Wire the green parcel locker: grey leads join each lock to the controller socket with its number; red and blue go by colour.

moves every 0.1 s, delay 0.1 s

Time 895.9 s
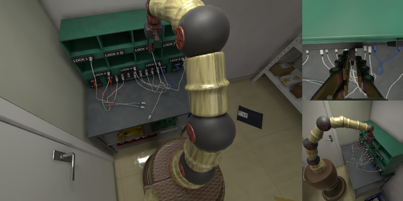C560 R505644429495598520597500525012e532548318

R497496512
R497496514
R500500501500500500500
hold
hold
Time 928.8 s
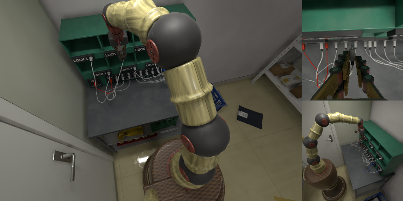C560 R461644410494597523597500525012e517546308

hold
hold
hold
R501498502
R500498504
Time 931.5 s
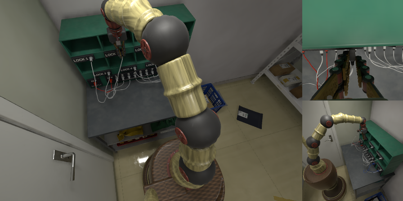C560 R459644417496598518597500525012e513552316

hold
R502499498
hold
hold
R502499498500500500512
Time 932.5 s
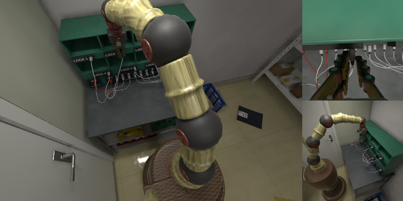C560 R459644416495598519597500525017e514550314

R501498499
hold
R502495496
R503488492
R503481484
R501477476
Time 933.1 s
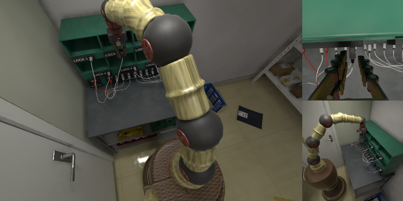C560 R459643414496598519597500525024e514549312

R495481464
R485488453
R475496446500500500500
R467500446
R459504452500500501500
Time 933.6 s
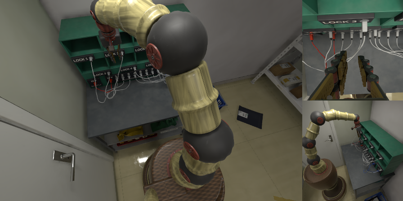C560 R451636393495598520597500525024e516541296

R451506461500500501500
R446509469
R443511474500500501500
R442514479
R444521485501500501500
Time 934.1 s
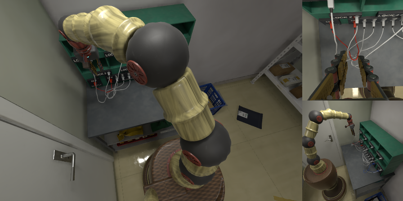C560 R427640377495598521597500525024e506544294

R450531495
R458542506
R468549518
R477551527501500502500
R486551534
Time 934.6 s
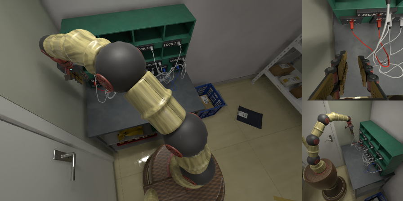C560 R402661378495598521597499524024e485562305

R494550538
R502551534
R506553523
R508547512
R506533504
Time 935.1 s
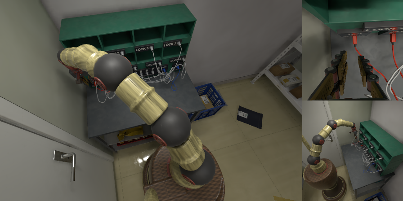C560 R399686391494598521597500524024e478576314

R504517501
R502505500
hold
hold
hold
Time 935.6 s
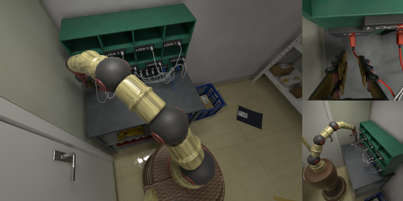C560 R400695393494597522597501524024e477581316

R501504505
R500510509
R499515513
R498514513500499500500
R499512511
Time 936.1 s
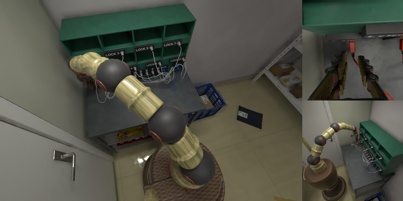C560 R399700397494597522597500525024e476585319

R500509507
R500504503
hold
hold
R502497499500500500476
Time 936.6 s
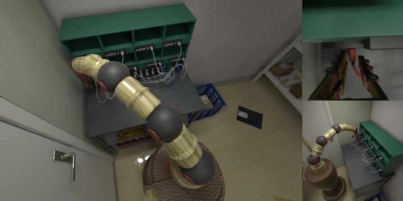C560 R399704400494597522597500525024e474590322

R502498499
hold
hold
hold
hold
hold
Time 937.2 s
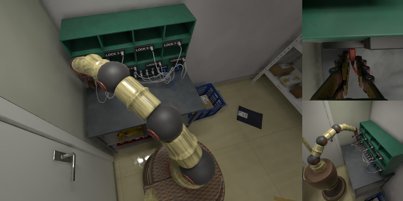C560 R399704400494597522597500525013e474590322

hold
hold
hold
hold
hold
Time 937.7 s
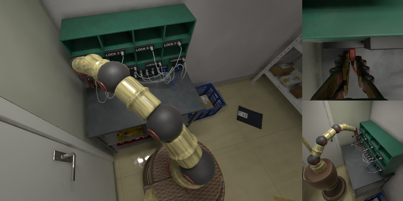C560 R399704400494597522597500526012e475590322

R501498500
R501498503
R500498505
R500497507
R499497508
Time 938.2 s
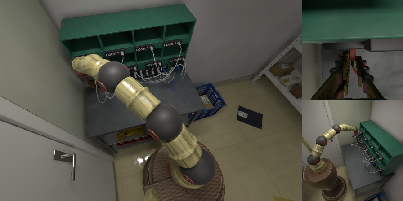C560 R399704401494598521597500525012e474591323

R499497510
R498496512
R497496515
R501499500
hold
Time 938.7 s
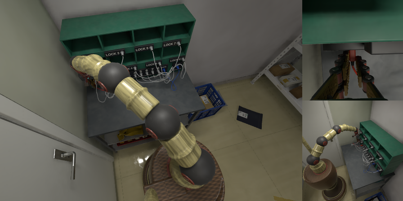C560 R398704403495598519597500526012e473593326

R501498500502501501500
hold
R502498502
hold
R502498501
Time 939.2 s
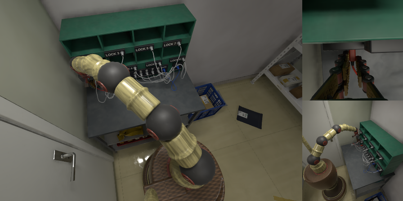C560 R398704401494598521597500525012e474592323

R502497500502501501500
hold
hold
R502497500500500500513
hold
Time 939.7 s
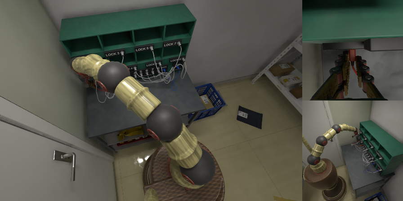C560 R399705400494597522597501525012e474590322

hold
hold
hold
hold
R501497498
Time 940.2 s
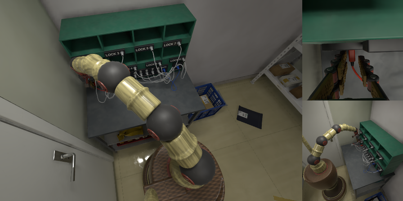C560 R399704401494597522597501525025e474590322

R502491495
R503482491
R503471488
R503464484
R501453483
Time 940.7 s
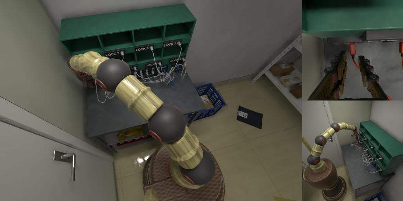C560 R399697397493597522597501525025e476585319

R500445481
R501440476500501500500
R504442469
R508443464
R513444463
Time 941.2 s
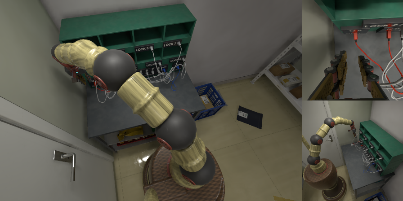C560 R400670385493597523597501525025e482568309

R520444465
R525445469499500499540
R531446473499500499540
R534446477499500499540
R539447481499500499540
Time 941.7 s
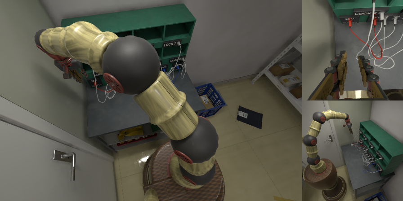C560 R411643369493597523597501525025e496549295

R542448485499500499540
R542452487500500499540
R540456489500501500540
R531467492499501499540
R520478495499500499540
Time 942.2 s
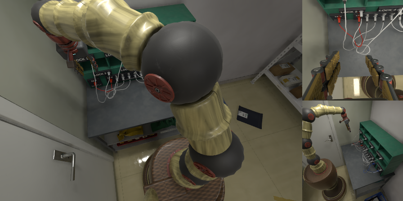C560 R430619362493597523597501525061e515536283

R509490498499500499540
R503495500500500499540
R502498500500500499540
R502498499500500500540
R503497498500500500540
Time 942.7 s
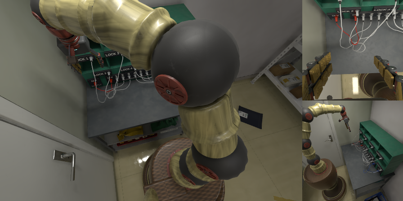C560 R433616361494597522597500525100e519535280

hold
R502498499
hold
hold
hold
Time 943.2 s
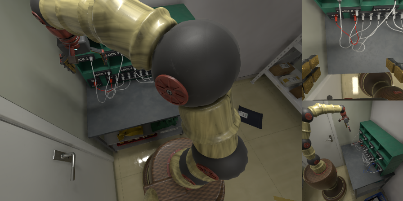C560 R433615361494597522597500525131e519535280

hold
hold
R502498498
hold
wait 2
R501498499
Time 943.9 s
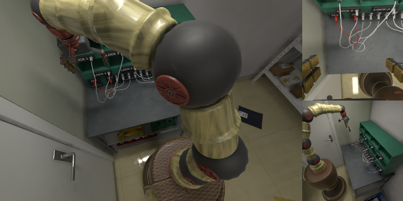C560 R433615361494597522597500525131e519534280

hold
hold
hold
hold
hold
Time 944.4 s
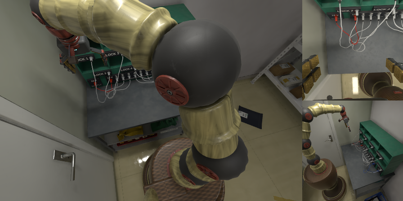C560 R433615361494597522597500525131e519534280

done
